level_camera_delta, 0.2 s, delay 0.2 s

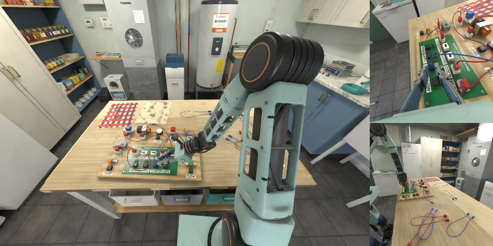R -122 584 343, -76 64 4, 4 -1 100, 21. Base. Camera 675, 0 68 74, 100 0 0

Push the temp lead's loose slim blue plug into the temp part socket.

R541428524499499473503 B500500500
